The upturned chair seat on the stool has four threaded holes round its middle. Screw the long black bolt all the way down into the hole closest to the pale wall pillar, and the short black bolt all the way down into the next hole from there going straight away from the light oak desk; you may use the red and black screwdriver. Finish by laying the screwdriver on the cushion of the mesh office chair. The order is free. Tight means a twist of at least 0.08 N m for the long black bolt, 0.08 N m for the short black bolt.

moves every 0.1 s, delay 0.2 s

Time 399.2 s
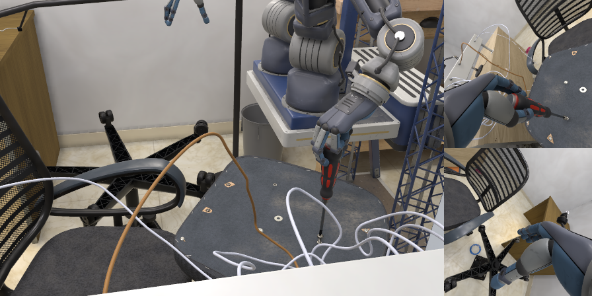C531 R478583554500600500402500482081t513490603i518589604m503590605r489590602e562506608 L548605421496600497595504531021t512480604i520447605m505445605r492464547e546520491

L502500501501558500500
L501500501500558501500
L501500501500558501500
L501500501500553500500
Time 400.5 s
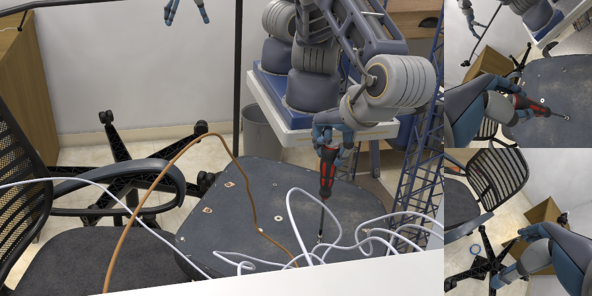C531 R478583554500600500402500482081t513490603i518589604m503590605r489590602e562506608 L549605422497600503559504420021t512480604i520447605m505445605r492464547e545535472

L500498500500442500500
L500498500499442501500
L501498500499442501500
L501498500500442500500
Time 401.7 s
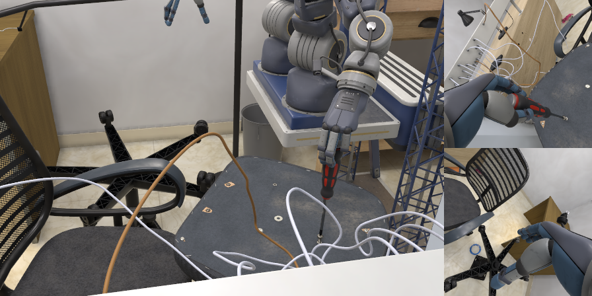C531 R478583554500600500402500482081t513490603i518589604m503590605r489590602e562506608 L549605421498600495558505582021t512480604i520447605m505445605r492464547e544513505

L502500501500559500500
L502500501500559500500
L501500502501558500500t502478493m499515493
L501500502501558500500
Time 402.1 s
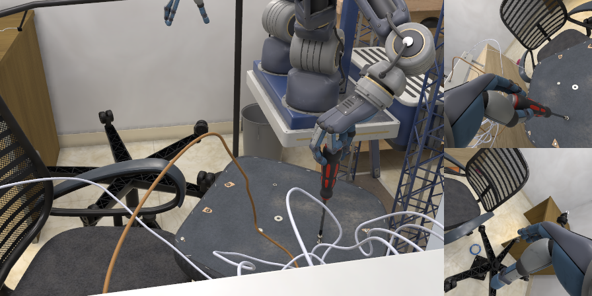C531 R478583554500600500402500482081t513490603i518589604m503590605r489590602e562506608 L549605421496600498600504509021t512480604i520447605m505445605r492464547e546523486

L502500501500558500500
L502500501500558501500
L501500501501554501500
L501499500500533500500
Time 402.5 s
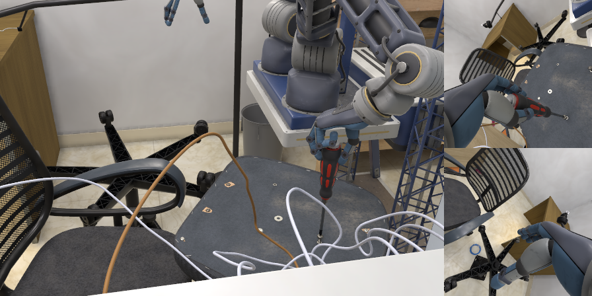C531 R478583554500600500402500482081t513490603i518589604m503590605r489590602e562506608 L549605422496600502571504429021t513480604i519447605m505445605r492464547e546534473

L500498500500507500500
L500498501500477500500
L500498501500454500500
L500498500500444500500
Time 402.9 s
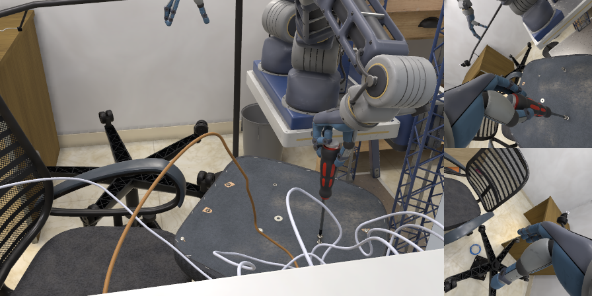C531 R478583554500600500402500482081t513490603i518589604m503590605r489590602e562506608 L549605422497600503560505420021t513480604i520447605m505445605r492464547e545536472

L500498500500442500500
L500498500499442500500
L501498500499442500500
L501498500500442501500
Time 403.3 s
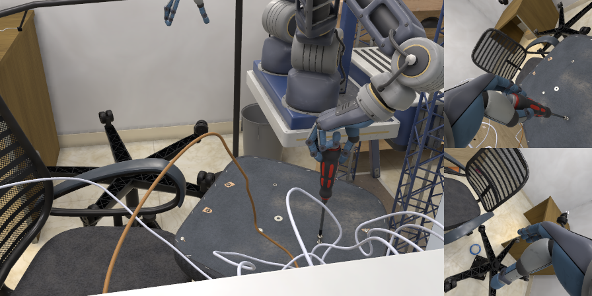C531 R478583554500600500402500482081t513490603i518589604m503590605r489590602e562506608 L549605421496600499600504493021t513480604i520447605m505445605r492464547e546525483

L501499500500443501500
L501499500500443500500
L501499500500446499500
L501500500500466499500t500478493
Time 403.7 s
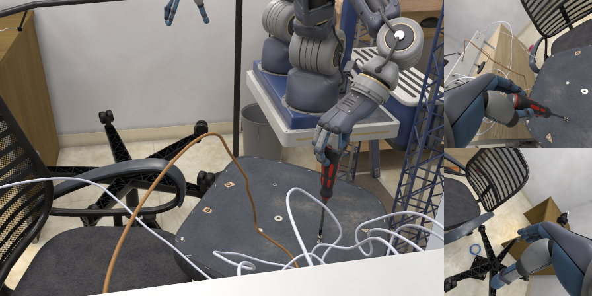C531 R478583554500600500402500482081t513490603i518589604m503590605r489590602e562506608 L549605421497600496570505572021t513480604i520447605m505445605r492464547e543515501

L501500500499492500500
L501500499499523500500
L500500500500547499500
L501500501500557499500
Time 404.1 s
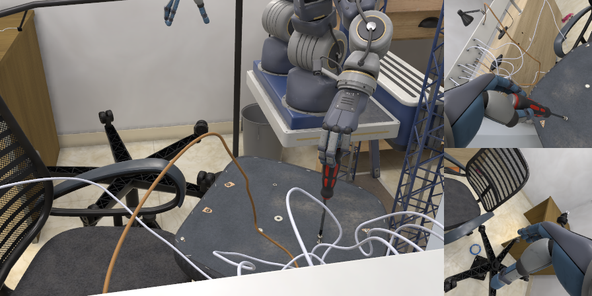C531 R478583554500600500402500482081t513490603i518589604m503590605r489590602e562506608 L549605421498600495558505582021t513480604i519447605m505445605r492464547e543514504

L501500501500558500500
L502500501500558501500
L502500502501558501500
L502500502501558500500
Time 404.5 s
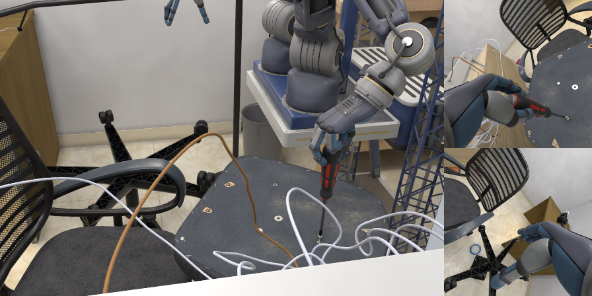C531 R478583554500600500402500482081t513490603i518589604m503590605r489590602e562506608 L549605421496600498599504509021t513480604i519447605m505445605r492464547e546523486

L501500501500558500500
L501500501500558500500
L501500501500554500500
L501500500500534500500
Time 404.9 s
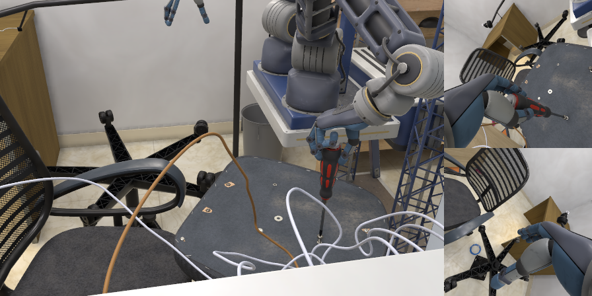C531 R478583554500600500402500482081t513490603i518589604m503590605r489590602e562506608 L549605422496600502571504430021t513480604i519447605m505445605r492464547e546534473

L500500500
hold
L500500501500500500500
hold
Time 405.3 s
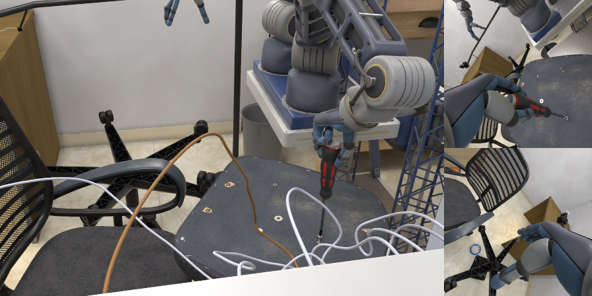C531 R478583554500600500402500482081t513490603i518589604m503590605r489590602e562506608 L549605422497600503547504412021t513480604i519447605m505445605r492464547e544537471

L501499500
L501498500500496500500
L500498501500476500500
L500498501500454501500
L500498501500444501500e510476521
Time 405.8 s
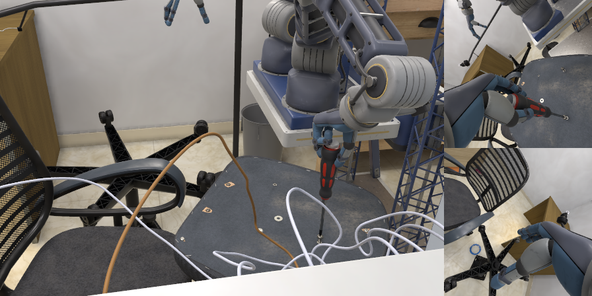C531 R478583554500600500402500482081t513490603i518589604m503590605r489590602e562506608 L549605422497600503559504420021t513480604i519447605m505445605r492464547e545536472

L500498500500442500500
L500498500500442500500
L500498500499442500500t499478493
L500498500499442500500
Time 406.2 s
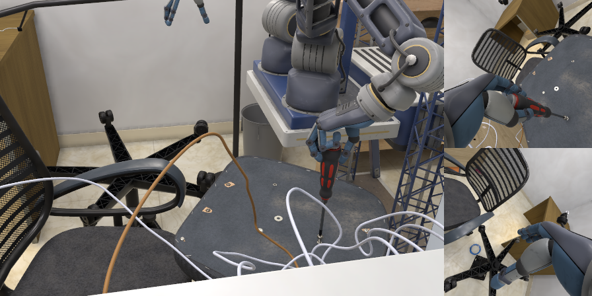C531 R478583554500600500402500482081t513490603i518589604m503590605r489590602e562506608 L549605421495600500600505493021t512480604i519447605m505445605r492464547e546525483

L501498500500442500500
L502499500500443500500
L502499500500447500500
L502500500500466500500
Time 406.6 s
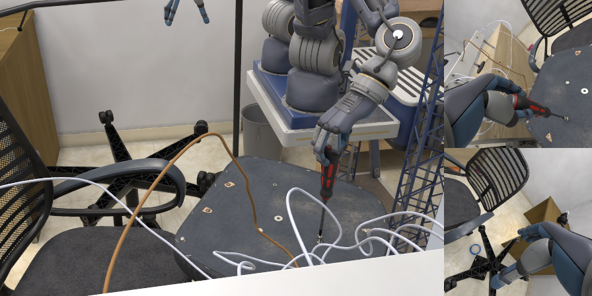C531 R478583554500600500402500482081t513490603i518589604m503590605r489590602e562506608 L549605421497600496570505572021t511480604i519447605m505445605r492464547e544515501

L501501500499492500500
L501500499499523499500
L500500500500546499500t502479493
L501500501500556500500
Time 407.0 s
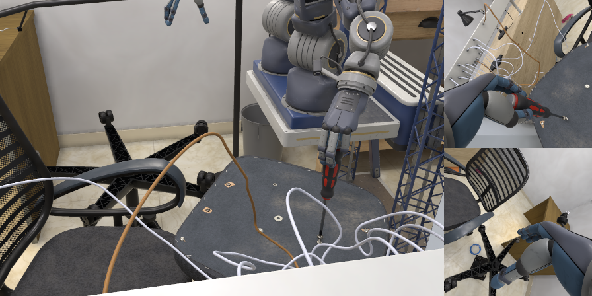C531 R478583554500600500402500482081t513490603i518589604m503590605r489590602e562506608 L549605421498600495558505581021t511480604i519447605m505445605r492464547e544513504

L501500501500559500500
L501500501500559500500
L502500502500558500500
L502500502501558500500
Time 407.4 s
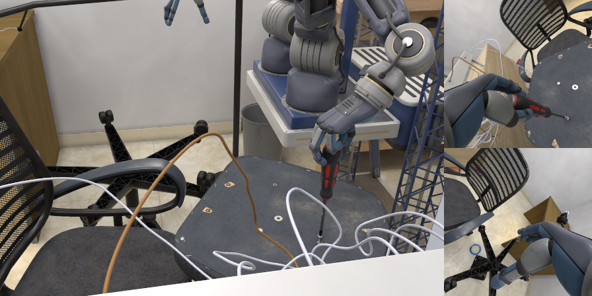C531 R478583554500600500402500482081t513490603i518589604m503590605r489590602e562506608 L548605421496600498599504509021t512480604i519447605m505445605r492464547e546523486

L502500501501558500500
L501500500500558501500
L501500500500554501500
L501499501500533500500
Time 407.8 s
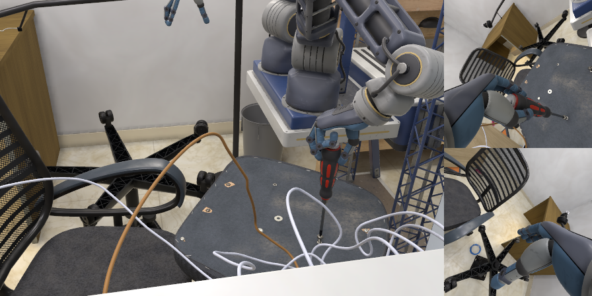C531 R478583554500600500402500482081t513490603i518589604m503590605r489590602e562506608 L549605422496600502571504430021t512480604i519447605m505445605r492464547e546534473

L500498501500508500500
L500498501500478500500
L500498500500454500500
L500498500500443500500
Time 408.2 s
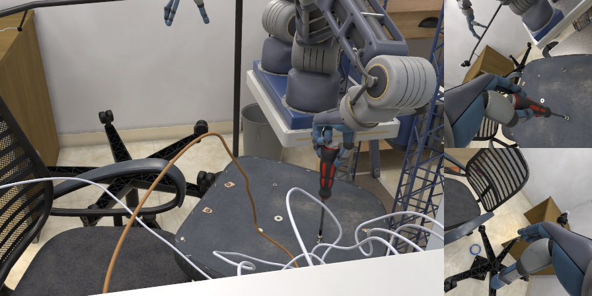C531 R478583554500600500402500482081t513490603i518589604m503590605r489590602e562506608 L549605422496600503559505420021t512480604i519447605m505445605r492464547e545536472

L500498500500442500500
L500498500500442500500
L500498500499442500500
L501498500499442500500
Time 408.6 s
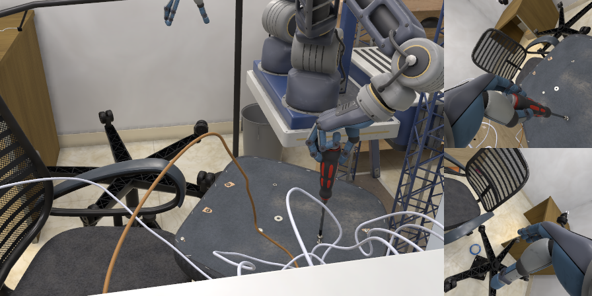C531 R478583554500600500402500482081t513490603i518589604m503590605r489590602e562506608 L549605421495600499600504493021t512480604i519447605m505445605r492464547e546525483

L501498500500443500500
L501499500500443500500e499478545
L501499500500446500500
L502500500500466500500
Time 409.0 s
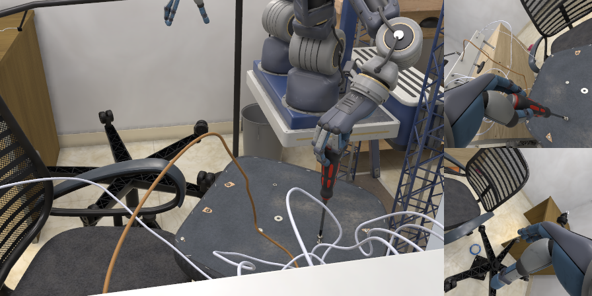C531 R478583554500600500402500482081t513490603i518589604m503590605r489590602e562506608 L549605421497600496570505572021t512480604i519447605m505445605r492464547e544515501

L501501500499492500500
L501500500499523499500
L500500500500547499500
L501500500500557500500
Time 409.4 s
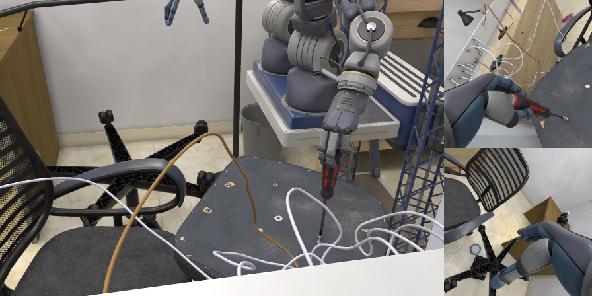C531 R478583554500600500402500482081t513490603i518589604m503590605r489590602e562506608 L549605421498600495558505582021t512480604i519447605m505445605r492464547e544513504

L501500501500558500500
L502500502500558500500
L502500502500559500500
L502500501501558500500
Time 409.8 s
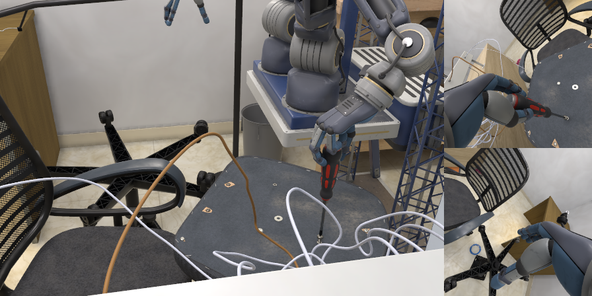C531 R478583554500600500402500482081t513490603i518589604m503590605r489590602e562506608 L549605421496600498599504510021t512480604i519447605m505445605r492464547e546523486

L501500501501558500500
L501500501500558500500
L501500501500554500500
L501500500501533500500
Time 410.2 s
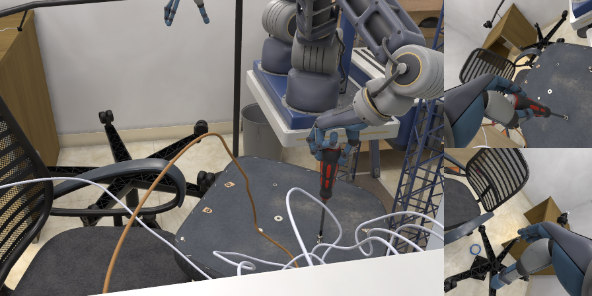C531 R478583554500600500402500482081t513490603i518589604m503590605r489590602e562506608 L549605422496600502571504429021t512480604i519447605m505445605r492464547e546534473

L500500500501512500500
hold
hold
L501499501
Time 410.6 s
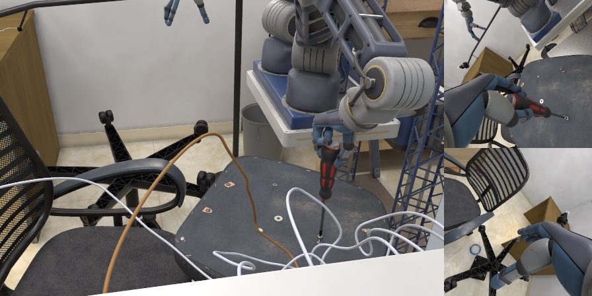C531 R478583554500600500402500482081t513490603i518589604m503590605r489590602e562506608 L549605422497600504546505412021t512480604i519447605m505445605r492464547e544537471

L501498501499495500500
L500498501499475500500
L500498500500454501500
L500498500500444501500
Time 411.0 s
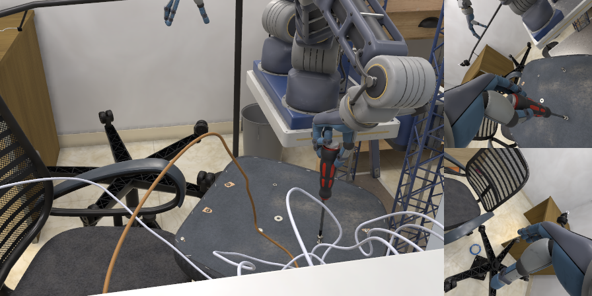C531 R478583554500600500402500482081t513490603i518589604m503590605r489590602e562506608 L549605422497600503560504420021t512480604i519447605m505445605r492464547e545535472

L500498500500442500500
L500498500500442500500
L501498500499443500500
L501498500499443500500
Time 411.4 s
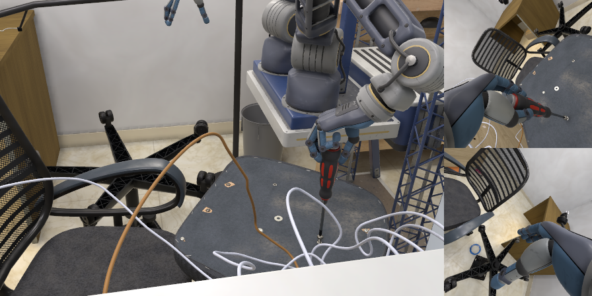C531 R478583554500600500402500482081t513490603i518589604m503590605r489590602e562506608 L549605421495600499600505493021t512480604i519447605m505445605r492464547e546525483

L500498500500442500500
L501499500500442500500
L502499500500447500500
L502500500500467500500
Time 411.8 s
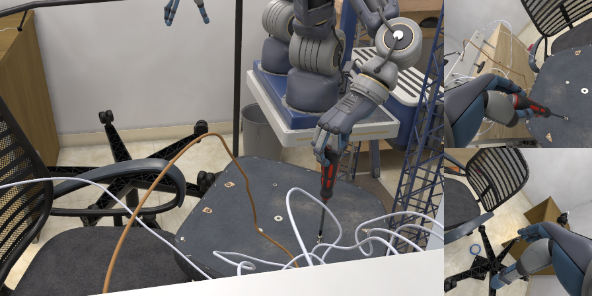C531 R478583554500600500402500482081t513490603i518589604m503590605r489590602e562506608 L549605421497600496569505572021t512480604i519447605m505445605r492464547e543515501

L501501500499492500500
L500500500499522499500
L500500500500546499500
L501500500500557500500
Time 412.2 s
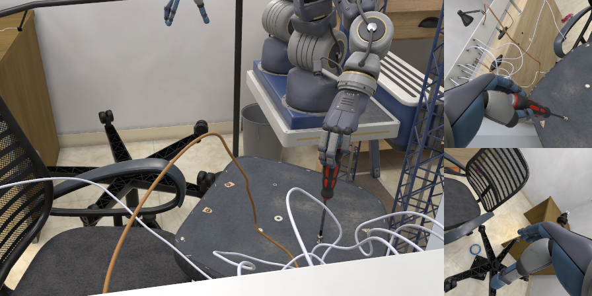C531 R478583554500600500402500482081t513490603i518589604m503590605r489590602e562506608 L549605421498600495557505582021t512480604i519447605m505445605r492464547e543514504

L502500502500559500500
L502500502500559500500
L501500501501559500500
L502500501501558500500
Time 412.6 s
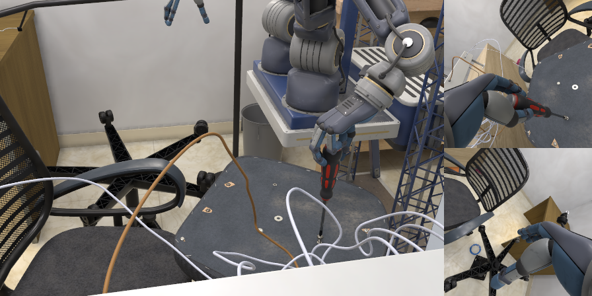C531 R478583554500600500402500482081t513490603i518589604m503590605r489590602e562506608 L549605421496600498599504509021t512480604i519447605m505445605r492464547e545523486

L502500501500558500500
L501500501500558501500
L501500501501553500500
L501499501500533500500
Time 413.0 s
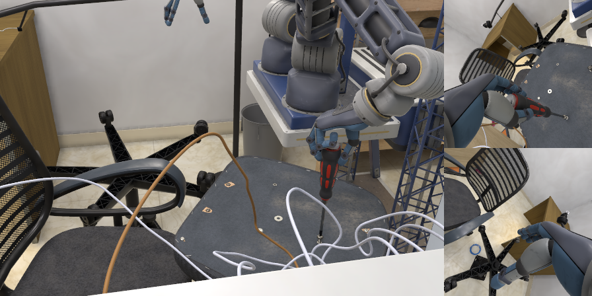C531 R478583554500600500402500482081t513490603i518589604m503590605r489590602e562506608 L549605422496600502571504429021t512480604i519447605m505445605r492464547e545534473

L500498500500508500500t502479494
L500498500500478500500
L500498501500454500500
L500498501499443500500
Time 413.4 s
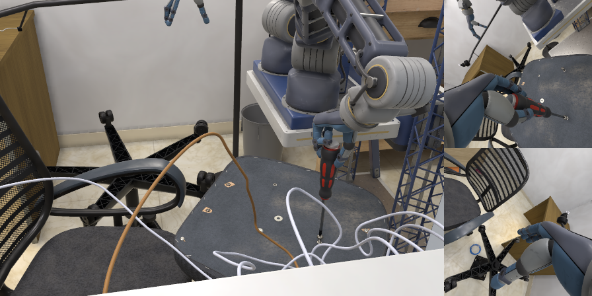C531 R478583554500600500402500482081t513490603i518589604m503590605r489590602e562506608 L549605422497600503559505420021t512480604i519447605m505445605r492464547e545536471

L500498500499442500500e506473528
L500498500500442501500
L500498500500442501500
L500498500500442500500
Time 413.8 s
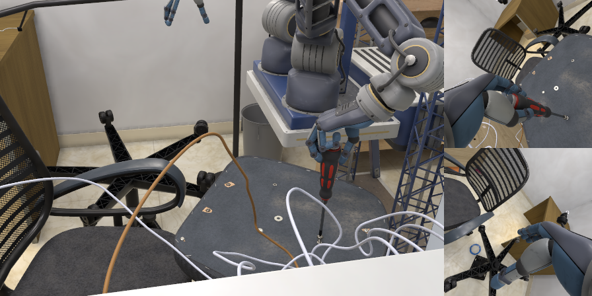C531 R478583554500600500402500482081t513490603i518589604m503590605r489590602e562506608 L549605421495600499600505493021t513480604i519447605m505445605r492464547e546525483

L501498500500443500500
L501499500500443500500
L502499500500446500500
L502500500499466500500
